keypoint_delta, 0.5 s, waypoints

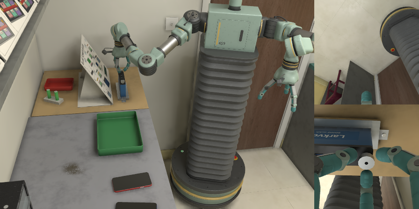R -188 813 1624, 0 100 0, 30 0 95, 29, tips 0 -22 146, 19 11 147, -19 11 147. L 548 671 1106, 0 100 0, -99 0 15, 142, tips 0 82 147, 71 -41 147, -71 -41 147. Base. Camera 929, 2 54 84, 100 -3 0

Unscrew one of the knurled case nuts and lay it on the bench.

R499501500509500523493500475t500509500i493496500m507496500 L500500500500500500500501500 B500500500
